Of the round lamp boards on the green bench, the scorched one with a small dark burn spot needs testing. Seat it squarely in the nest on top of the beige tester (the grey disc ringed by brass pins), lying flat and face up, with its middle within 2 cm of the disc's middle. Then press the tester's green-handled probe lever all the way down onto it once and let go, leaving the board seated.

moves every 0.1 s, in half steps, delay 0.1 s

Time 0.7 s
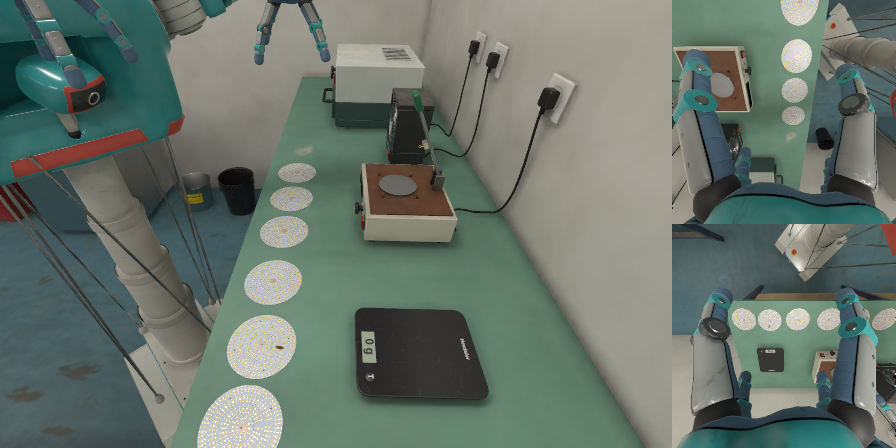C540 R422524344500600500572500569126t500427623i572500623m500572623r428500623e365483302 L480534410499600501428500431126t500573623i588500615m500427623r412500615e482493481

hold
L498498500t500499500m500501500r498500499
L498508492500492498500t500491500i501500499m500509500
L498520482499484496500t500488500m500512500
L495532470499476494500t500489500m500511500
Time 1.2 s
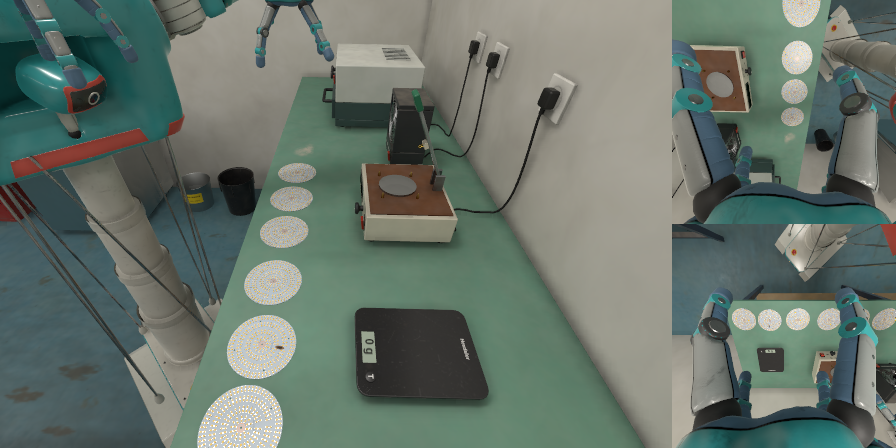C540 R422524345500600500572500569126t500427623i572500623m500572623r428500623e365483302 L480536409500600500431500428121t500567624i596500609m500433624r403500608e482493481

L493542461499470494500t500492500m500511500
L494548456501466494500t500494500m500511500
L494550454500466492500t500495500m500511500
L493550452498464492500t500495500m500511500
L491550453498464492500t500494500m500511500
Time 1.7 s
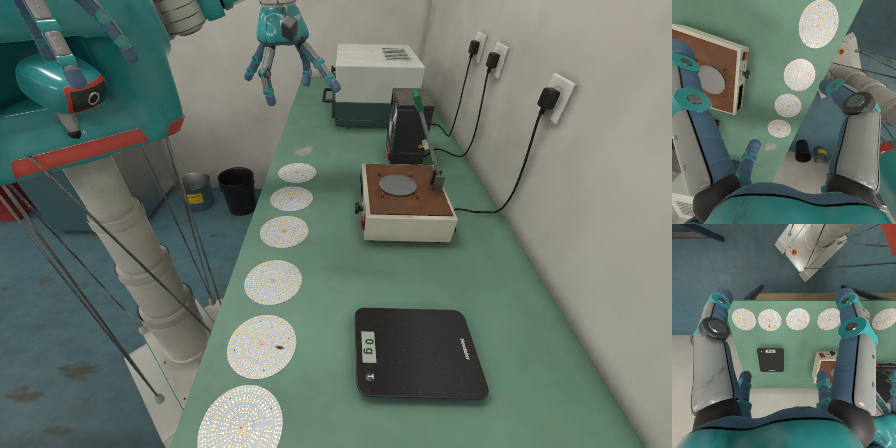C540 R422524344500600500572500569126t500427623i572500623m500572623r428500623e365483302 L479549398506600502455504411092t500555624i596500608m500449623r404500608e487496470

L493550452498464492500t500493500m500511500
L493550452498464492500t500492500m500512500
L493550452498464492500t500492500m500512500e510516434
L493550452498464492500t500492500m500512500
R498496502 L493550452500464492500t500490500m500513500
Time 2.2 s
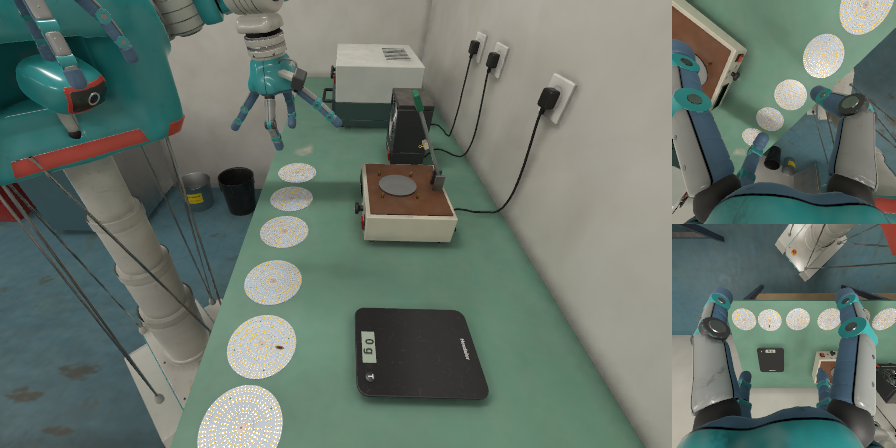C540 R422524344500600500572500569126t500427623i572500623m500572623r428500623e365483302 L477563384512599504487506401065t500544624i596500608m500466624r404500608e492501453

L491550453500464492500t500488500m500508500
L494550454498464492500t500487499m500506499
L494550454498466492500t500487499m500504499
L491550453498466492500t500496499i500500501m500508498
L491550453498464492500t500489495i497500502m500521491r502500502
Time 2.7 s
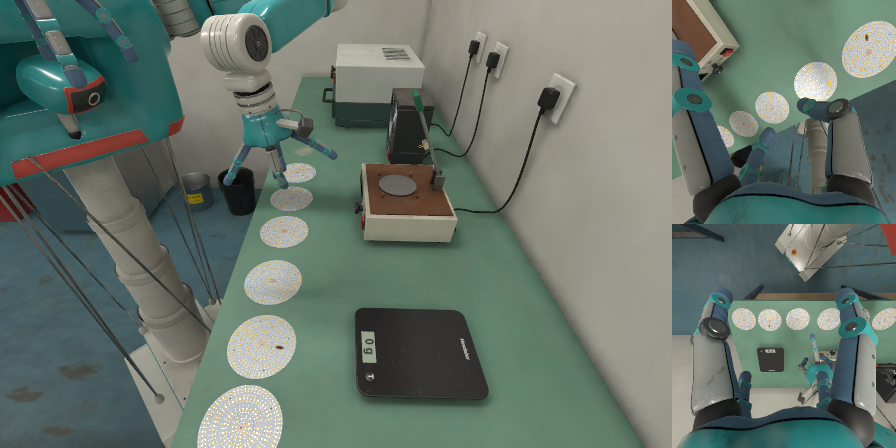C540 R422524345500600500572500569126t500427623i572500623m500572623r428500623e365483302 L476578371517598509521506402036t500526623i596500608m500477623r404500608e492508434

L493550452498464492500t500497500i500500501m500501500r501500500
L493550452498464492500t500489496i498500502m500511494r501500501
L494550454498464492500t500503502i502500498m500490504r499500499
L494550454498466492500t500502502
L493552452498466492500
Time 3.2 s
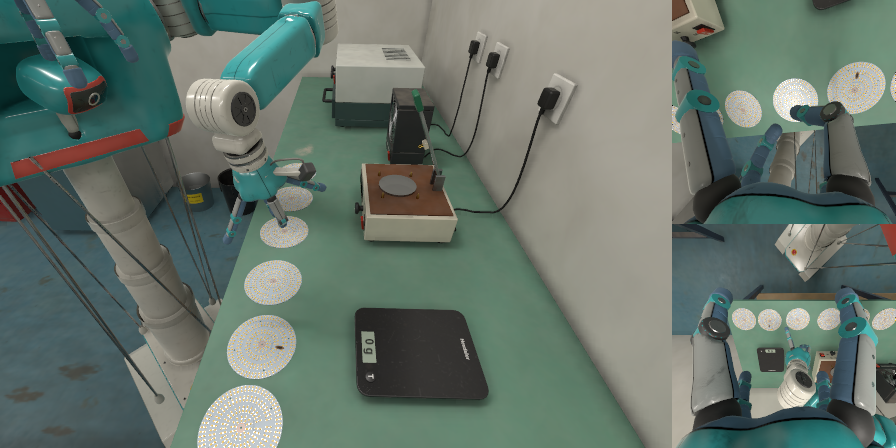C540 R422524344500600500572500569126t500427623i572500623m500572623r428500623e365483302 L474592358520597515553503415021t500520621i595500610m500486620r405500610e488518417

L495556452500464492500i502500498
L498562455500466492500i503500497
L502568456498468492500
L507574466497474495500
L509574475499482496500i502500498
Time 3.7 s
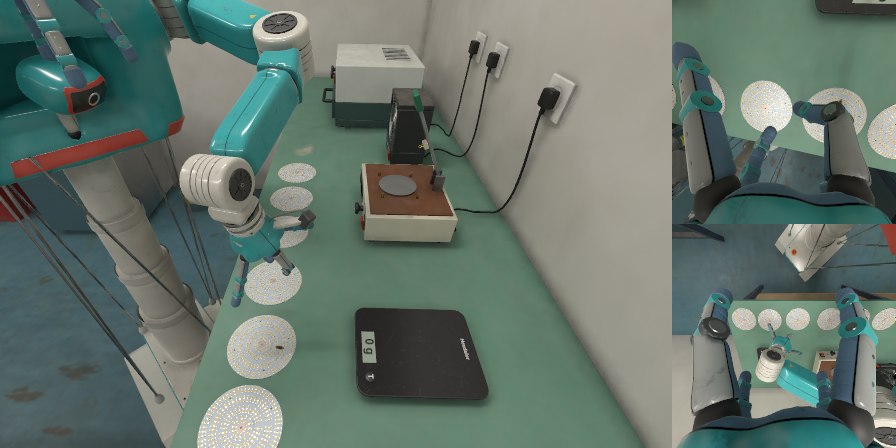C540 R422524344500600500572500569126t500427623i572500623m500572623r428500623e365483302 L474610346521595522577498436030t500522623i594500610m500479623r405500610e478531401

L511564487499490496500
L513552495
L512538497
L506526501
L502510502
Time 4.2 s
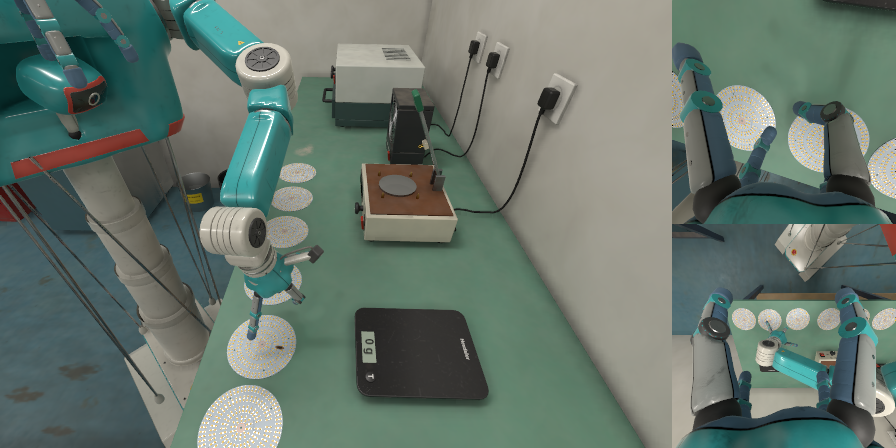C540 R422524345500600500572500569126t500427623i572500623m500572623r428500623e365483302 L477626343521595523581497441030t500522623i594500611m500479623r405500610e470542396

Li502500498
hold
hold
hold
Li502500498
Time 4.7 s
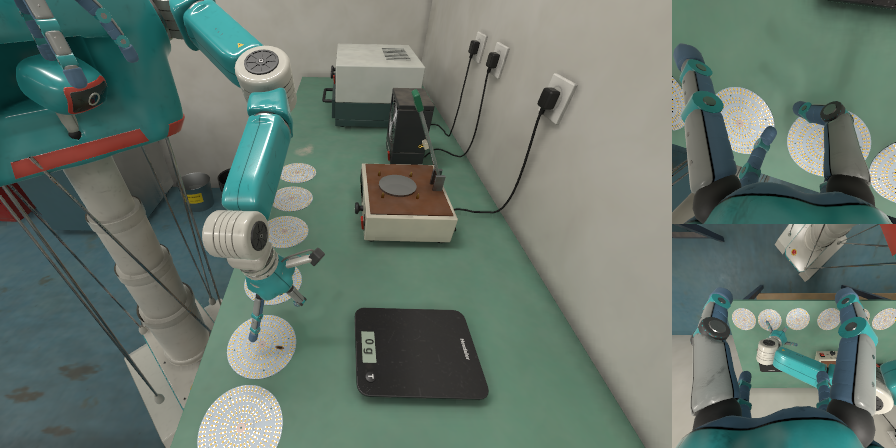C540 R422524344500600500572500569126t500427623i572500623m500572623r428500623e365483302 L477627343521595523581496441030t500522623i593500612m500479623r405500610e469543396

L498494500
hold
Li502500498
L498496502
Li502500498
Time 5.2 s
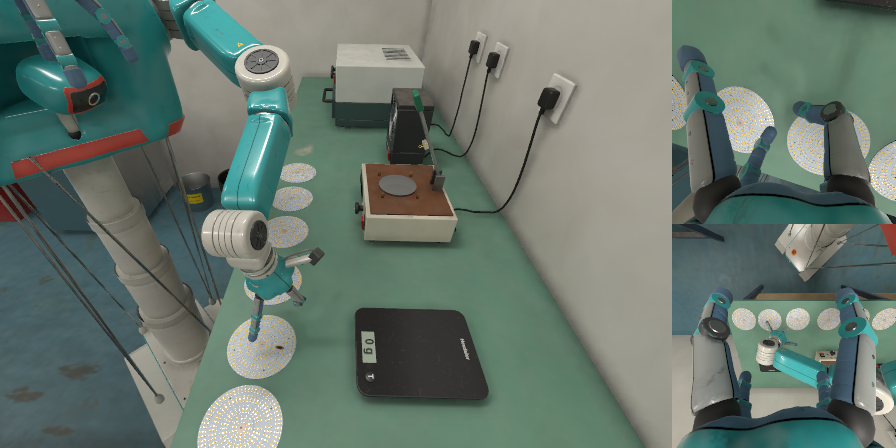C540 R422524344500600500572500569126t500427623i572500623m500572623r428500623e365483302 L477626343521595523581496441030t500522623i591500613m500479623r405500610e469543396

L498498502
L498502502
L499506504
L499508504
L499508504
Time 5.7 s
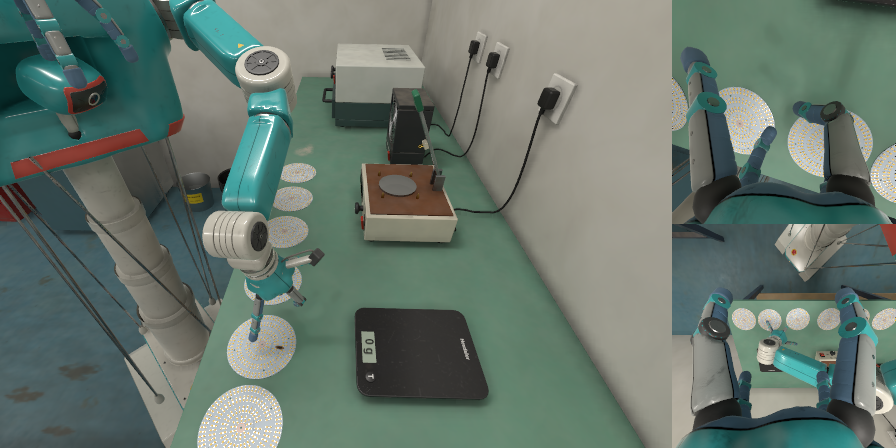C540 R422524344500600500572500569126t500427623i572500623m500572623r428500623e365483302 L477627344521595523581496441030t500522623i590500614m500479623r405500610e469544396

L497506505
L497506505
L499508504500498500500
L499508504
L499506504
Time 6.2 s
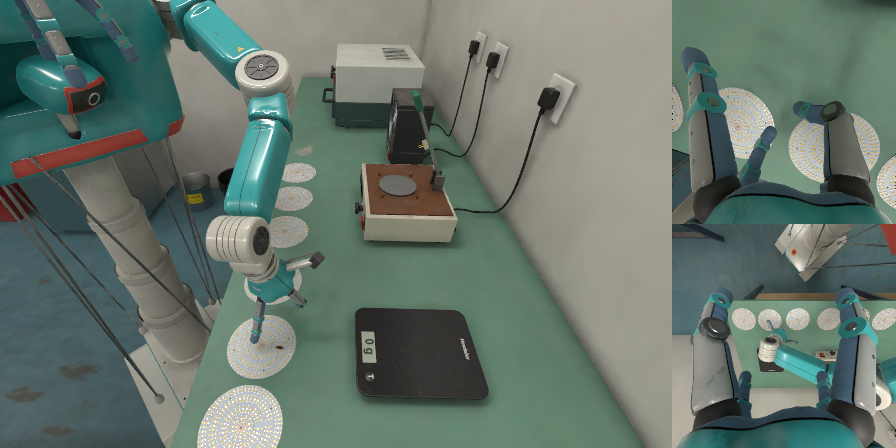C540 R422524344500600500572500569126t500427623i572500623m500572623r428500623e365483302 L477630344521595523581496442030t500522623i590500614m500479623r405500610e469545396

L499508504
L499508504
L497508505
L499506504
L498508502
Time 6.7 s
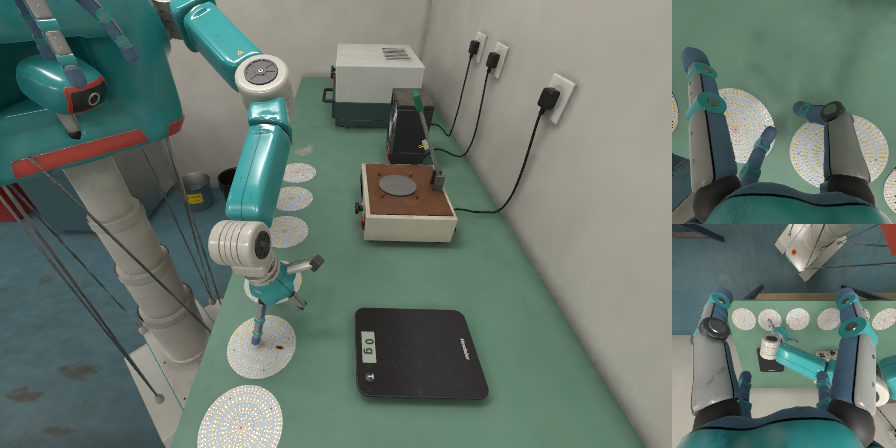C540 R422524344500600500572500569126t500427623i572500623m500572623r428500623e365483302 L477633345521595523581497442030t500522623i590500614m500479623r405500610e468547397

L500508500
L498508500
L498508502
L498496502
Lr498500498
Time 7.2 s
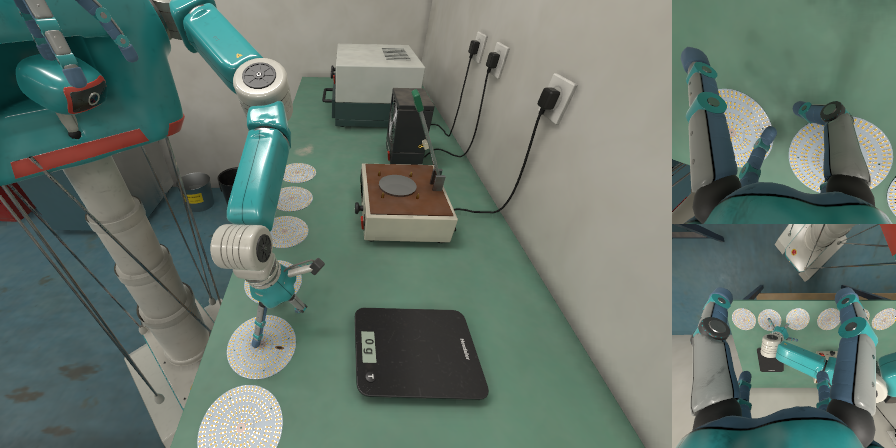C540 R422524345500600500572500569126t500427623i572500623m500572623r428500623e365483302 L477635345521595523581496442030t500522623i590500614m500479623r404500609e467548396

hold
Lr499500499
Lr501500500
Lr499500499
L500498500500500500500
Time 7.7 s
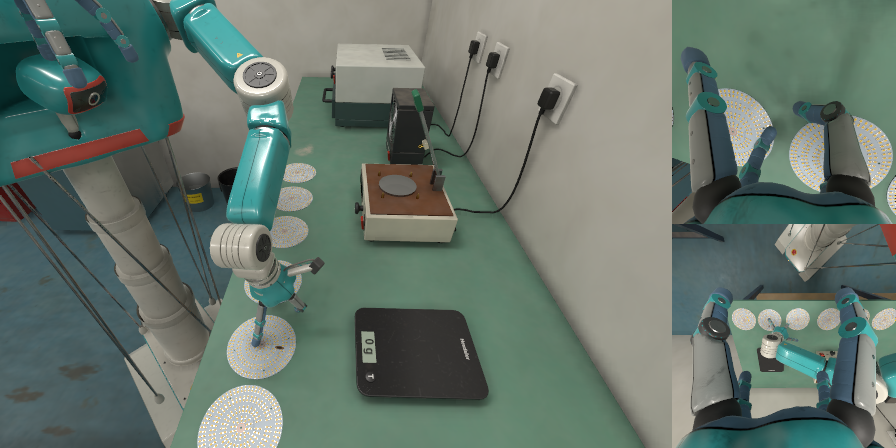C540 R422524345500600500572500569126t500427623i572500623m500572623r428500623e365483302 L477635345521595523581496442030t500522623i590500614m500479623r404500609e468548396

L498504502r498500498
L495510503r498500498
L482508504r498500498
L468508505r501500500
L455508508r501500500
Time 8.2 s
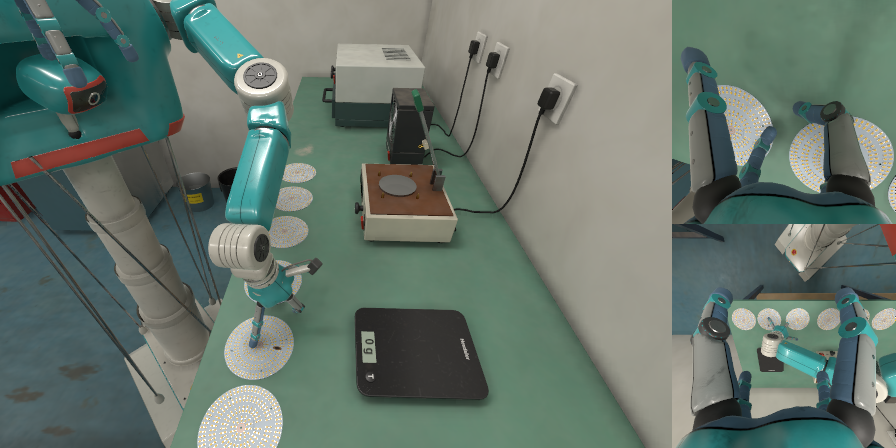C540 R422524345500600500572500569126t500427623i572500623m500572623r428500623e365483302 L475635345520596522582496442030t500522623i590500614m500479623r403500608e468549397

L443506509r501500500
L437506510r500500499
L435506511r501500500
L447504510r502500500
L461502509r502500500
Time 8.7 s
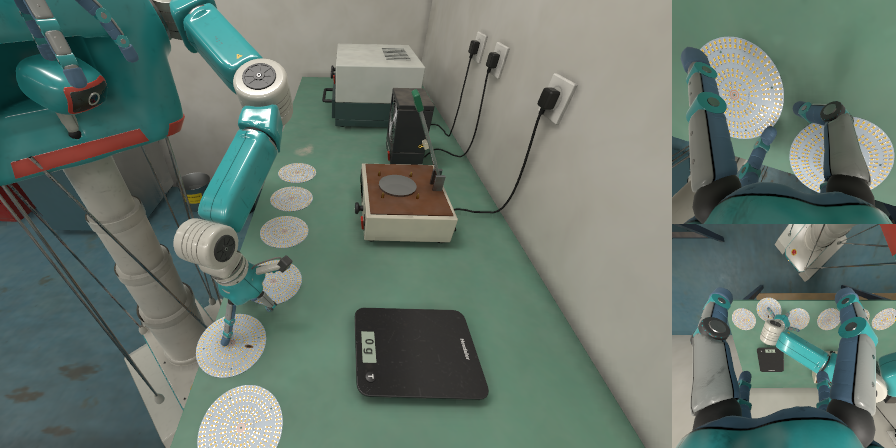C540 R422524345500600500572500569126t500427623i572500623m500572623r428500623e365483302 L461636346520596521582496443030t500522623i590500614m500479623r403500608e467549397

L477492507r502500500
L485480506503504497500r502500499
L482482500495506489500r501500499
L470490496483508481500r497500497
L460496497476510477500
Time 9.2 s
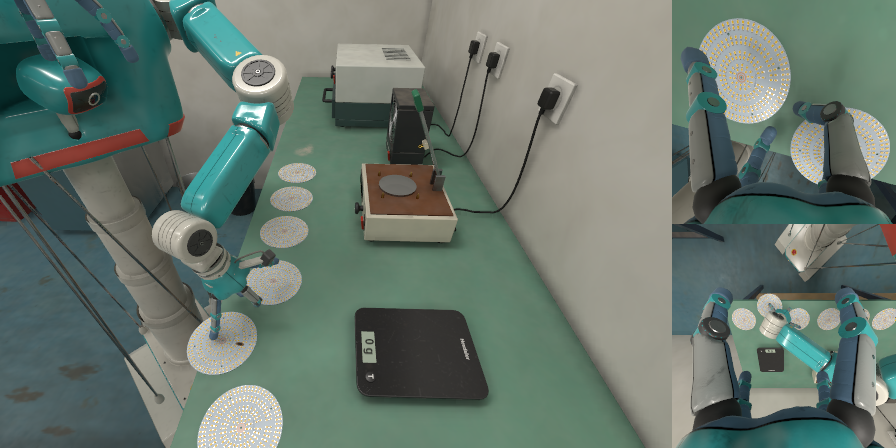C540 R422524344500600500572500569126t500427623i572500623m500572623r428500623e365483302 L455633347525595518580490441030t500522623i590500614m500479623r408500612e467547396

L461498499474510477500
L475498499484508485500
hold
L498498500500500500500
hold
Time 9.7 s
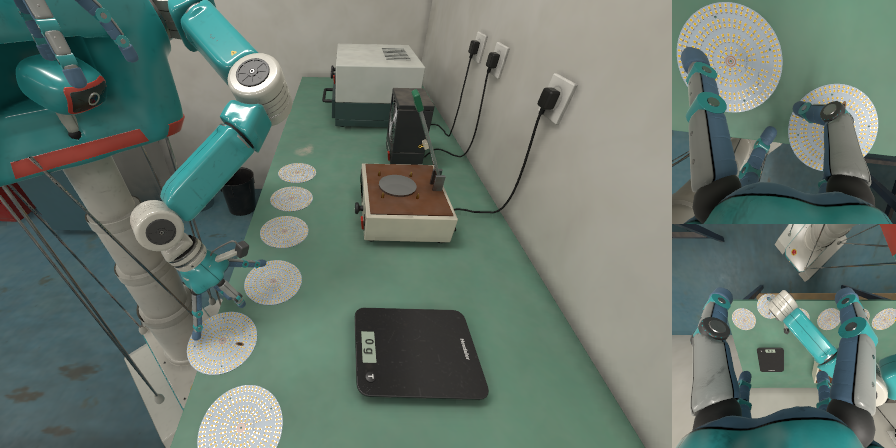C540 R422524344500600500572500569126t500427623i572500623m500572623r428500623e365483302 L450633346538592502573471438030t500522623i590500614m500479623r408500612e467546395

hold
L498496500
L494496499497502497500
L487498499490504492500
L479498499484506485500
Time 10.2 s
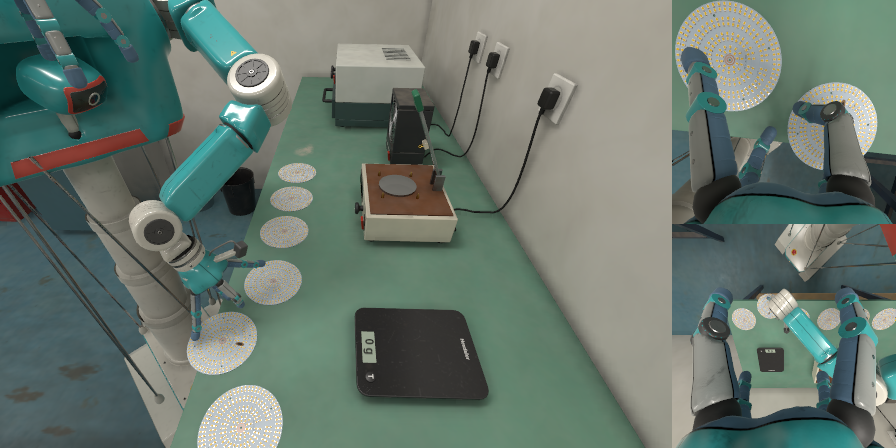C540 R422524344500600500572500569126t500427623i572500623m500572623r428500623e365483302 L449633345540592500572469438030t500522623i590500614m500479623r408500612e466546394

L471498498481508480500
L465498498477510479500
L465500498477510479500
L467502497477510479500
L469502497477510479500
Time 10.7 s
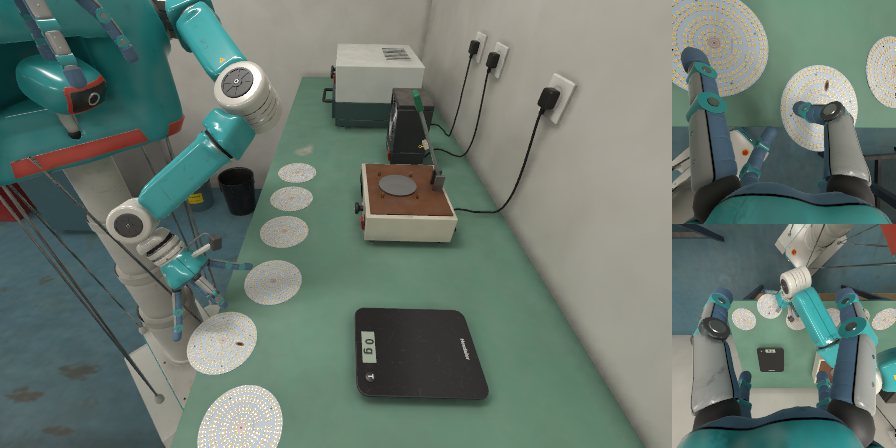C540 R422524344500600500572500569126t500427623i572500623m500572623r428500623e365483302 L441633344555581480560445441030t500522623i590500614m500479623r408500612e461549391

L471506498477510479500
L480516501477510479500e462524486
L488526501477510479500e455520484
L495532497477512479500e452526488
L499528486480510482500e458530495
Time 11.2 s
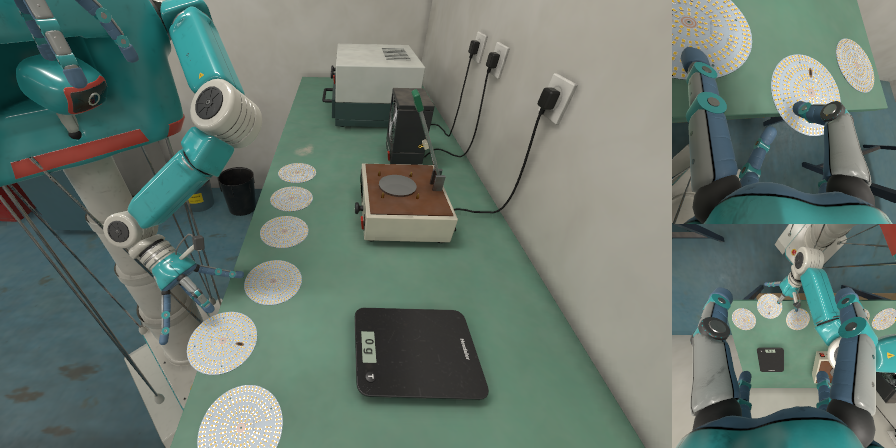C540 R422524345500600500572500569126t500427623i572500623m500572623r428500623e365483302 L436637343565564460543425450030t500522623i590500614m500479623r408500612e451555387

L502518473487506489500
L503506469495502495500t500498499i506500495m500503499
L502500473t500490496i505500496m500514494r498500498
L500498482500500500500t500498499i505500495m500503499r496500497
Lt500491496i501500499m500513494r498500498
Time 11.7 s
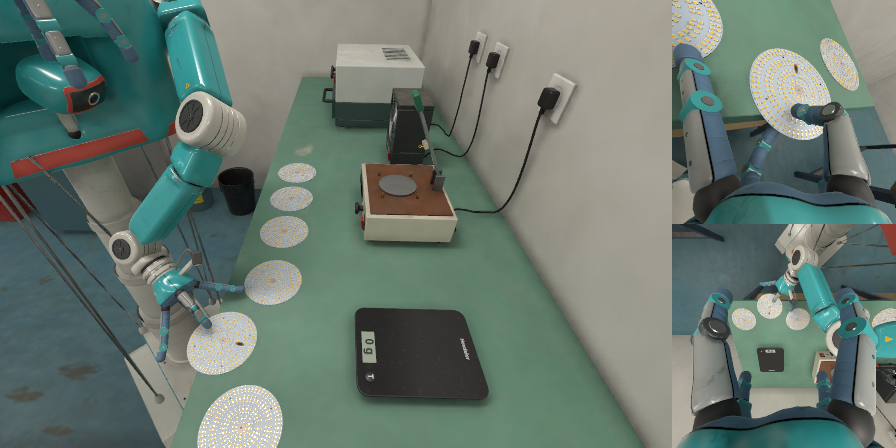C540 R422524344500600500572500569126t500427623i572500623m500572623r428500623e365483302 L437641336569553450533416457018t500517621i594500611m500485620r408500612e444559386

Lt500502502i502500498m500495503r496500496
Lt500497499i502500498m500505498r497500498
Lt500504503i503500497m500493504r496500496
Lt500498499i502500498m500504499r497500497
Lt500499502i504500497m500499503r498500498
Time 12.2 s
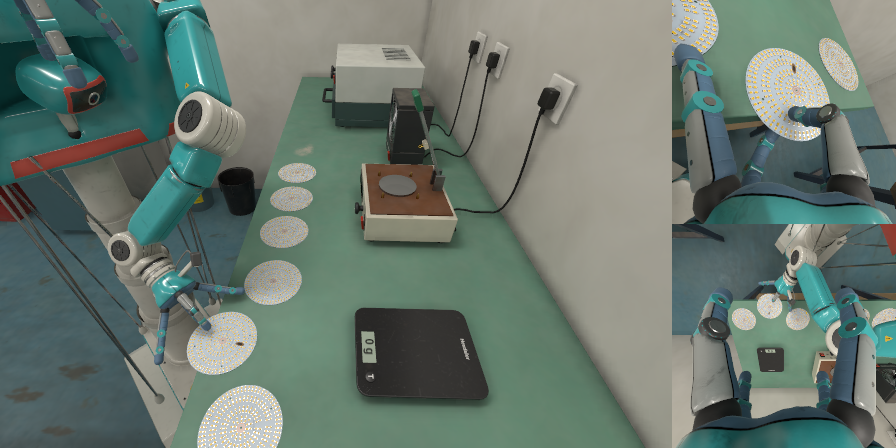C540 R422524344500600500572500569126t500427623i572500623m500572623r428500623e365483302 L437641335569553450533416457016t500516622i593500612m500486621r406500610e443559386

Lm500501502
Lt500498502m500501502
Lt500496501m500503501
Lt500495500m500505500
Lt500494500m500505500
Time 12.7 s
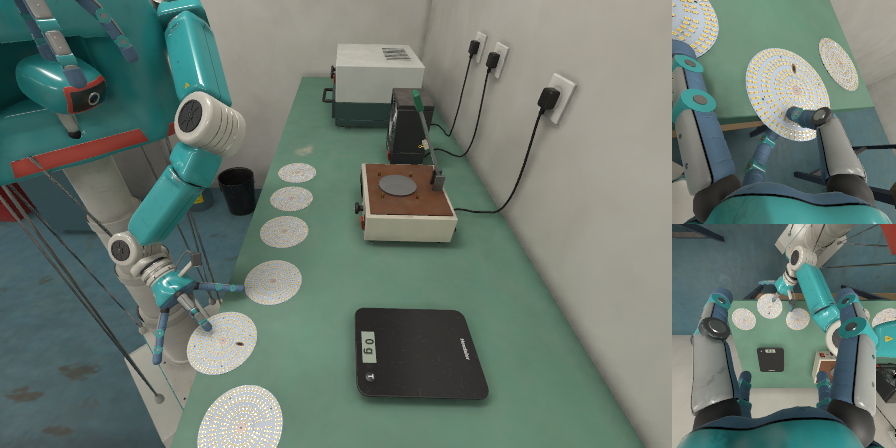C540 R422524344500600500572500569126t500427623i572500623m500572623r428500623e365483302 L437641335569553450533416457011t500512624i596500609m500488623r404500609e443559386

Lt500494500m500506500
Lt500500499m500506500
Lt500496498m500505498
Lt500492495i498500502m500508494r502500502
Lt500490496i497500503m500509494r504500503
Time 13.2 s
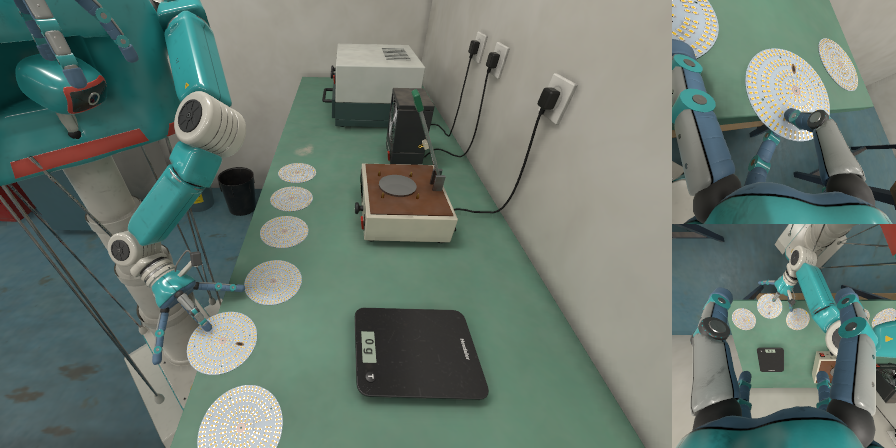C540 R422524345500600500572500569126t500427623i572500623m500572623r428500623e365483302 L437641335569553450533416457001t500509624i596500608m500495623r404500609e443559386

Lt500490495i496500503m500510494r505500504
Lt500490495m500511493r505500504
Li498500502m500513492r504500503
Lt500489494i495500503m500514491r504500503
Li495500504m500515490r504500503
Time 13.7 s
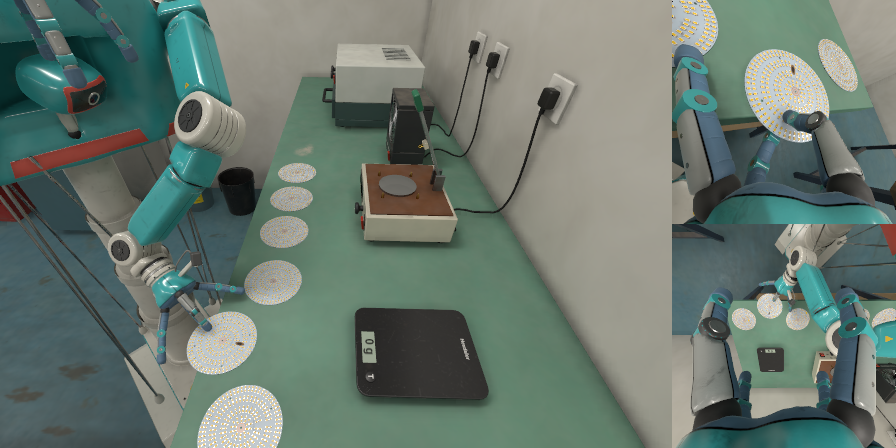C540 R422524345500600500572500569126t500427623i572500623m500572623r428500623e365483302 L437641335569553450533416457000t500507623i592500612m500495623r410500614e443559386

L498494502t500488493i496500503m500516489
L498484500t500487492i496500502m500517488r503500502
L503464497t500487492i497500502m500519487
L509440494t500487492i497500502m500520486r503500501e523452484
L519422492t500486491i498500502m500521485r503500501e525426476
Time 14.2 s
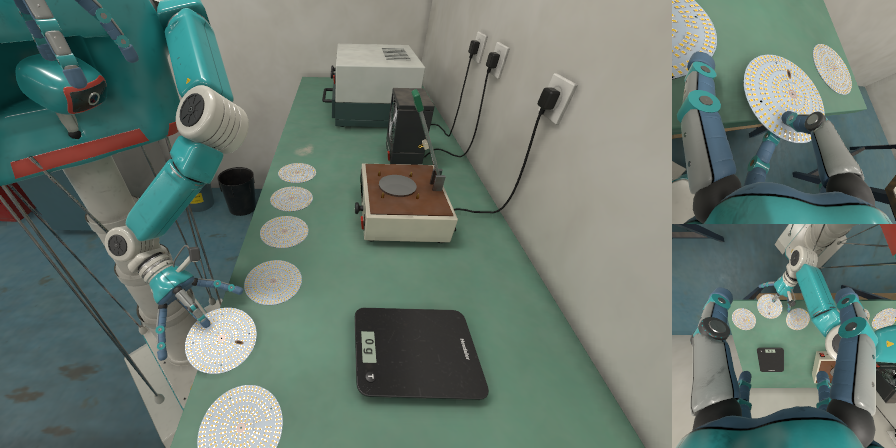C540 R422524345500600500572500569126t500427623i572500623m500572623r428500623e365483302 L437636335569553450533416457000t500506622i586500616m500495622r415500617e445557385

L529410491500498500500e532414480
L540410505500494500500t500484490i498500501m500521485r502500501e542420495
L553418527498492498500t500483489i500500499m500521485
L563430543498488498500t500481487i501500499m500521485r501500501
L569438550498484498500t500480486i498500501m500521484r502500501
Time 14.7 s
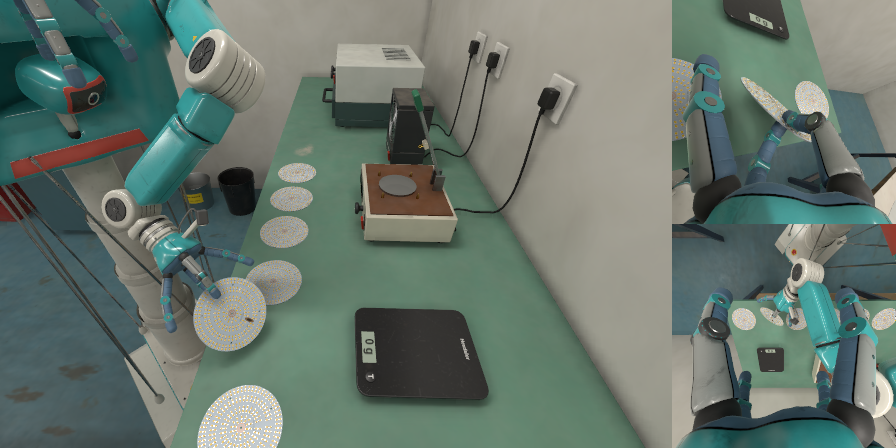C540 R422524344500600500572500569126t500427623i572500623m500572623r428500623e365483302 L448614337571552453535416459000t500507623i583500618m500498621r418500618e456536383

L573448551496482499500t500479485i496500502m500522483r502500502
L576458556496480499500e554462541
L579466560496480499500t500478483i496500502m500523481r503500502e549466542
L581472559496478499500t500477483i497500502m500524480e548470547
L581474559496476499500t500476482i497500502m500525479e544476549
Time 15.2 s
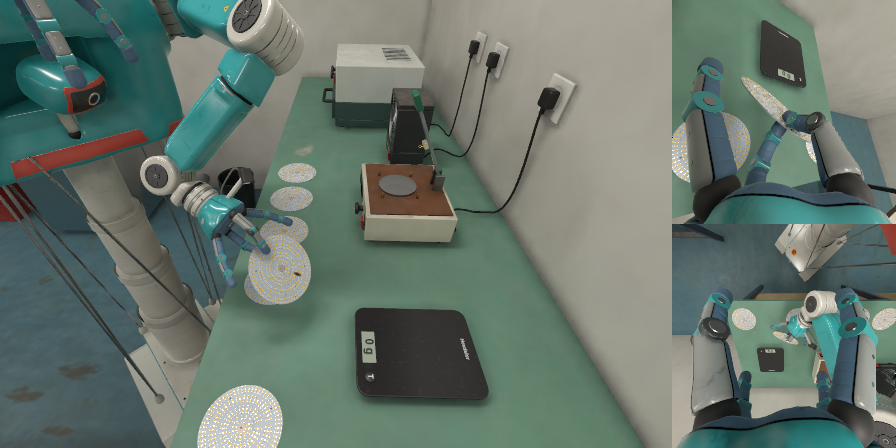C540 R422524344500600500572500569126t500427623i572500623m500572623r428500623e365483302 L470603352578551464541414468000t500507623i579500620m500498621r420500620e472524394

L581474559498476498500t500476481i497500501r503500501e543474552
L580476562498476498500e539474555
L580476562496476499500e542486566
L579476560496476499500
L581476559495478497500
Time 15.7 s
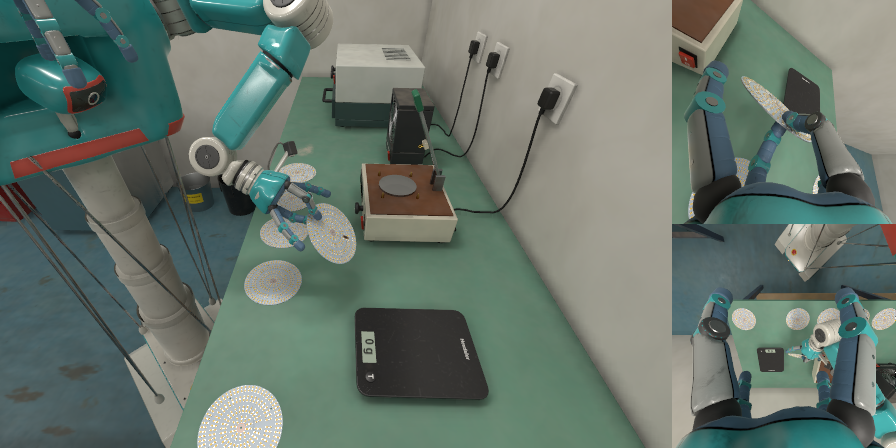C540 R422524344500600500572500569126t500427623i572500623m500572623r428500623e365482302 L492597369585549481546413481000t500506623i576500621m500498621r424500621e484517409

L581474559495478497500
L579474560496476499500e520474559
L580476562496476499500e518472562
L578476564496478499500e514476562
L573478569498478498500e513480565
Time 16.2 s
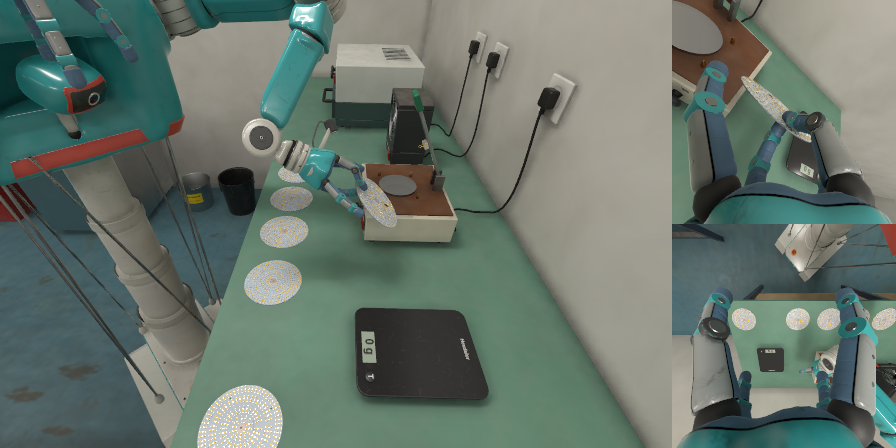C540 R422524344500600500572500569126t500427623i572500623m500572623r428500623e365483302 L515591386588548498547412495000t500506623i576500621m500498621r424500621e491511427

L566482575498478498500e508484564
L554486584496480499500i499500501m500524480r501500500e506484564
L536492594496484499500e505494577
L519500600498486498500e503504585
L505510602500488500500e500516588
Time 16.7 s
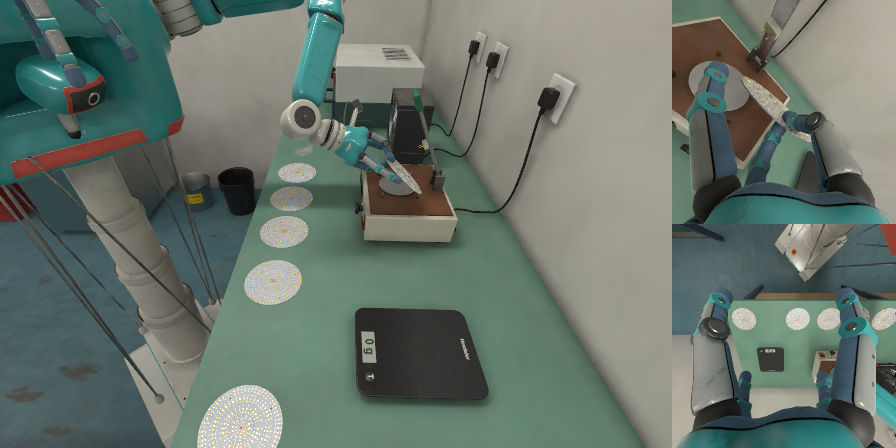C540 R422524344500600500572500569126t500427623i572500623m500572623r428500623e365482302 L529588408587547512547412506000t500506623i575500622m500498621r425500622e493507446

L499518584500492500500e498520570
L498528556498494498500e499520533
L498534527t500475480m500524481
L498528509
L498516502
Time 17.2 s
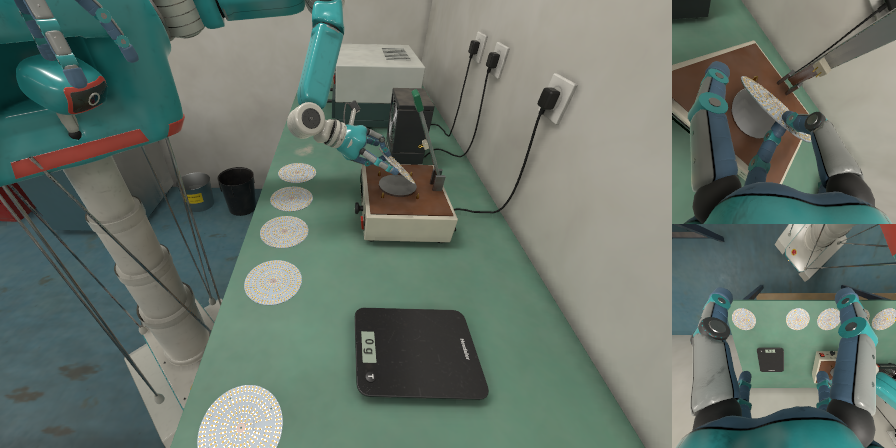C540 R422524344500600500572500569126t500427623i572500623m500572623r428500623e365483302 L529595425587547517546412509000t500506623i575500622m500498621r425500622e493512460

L498504500
hold
L498498500
hold
L498502500499500504500t500478483m500518487
L498510502499500513500t500481486m500514491
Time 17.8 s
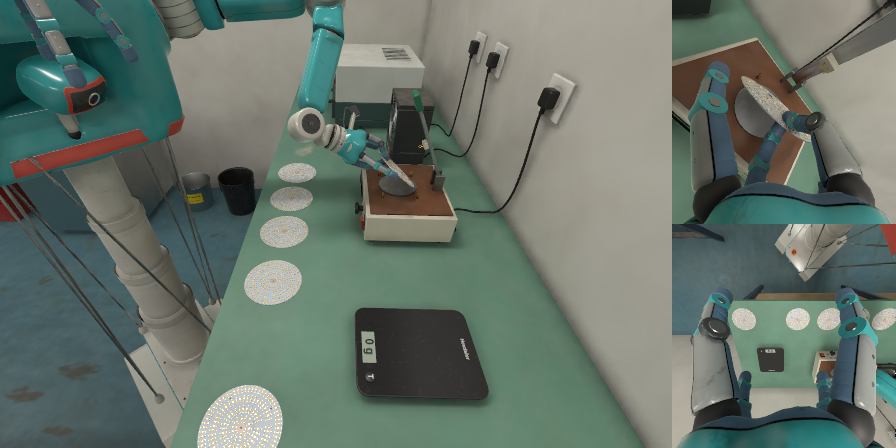C540 R422524344500600500572500569126t500427623i572500623m500572623r428500623e365483302 L529597425587547517546412509000t500506623i575500622m500498621r425500622e493514459

L499520504497500521500t500483488m500511494
L499530504496500526500t500484490m500510495
L499534504495500530500t500486491m500509495
L500534502493502532500t500488492
L500530502493502530500t500491494e497492507
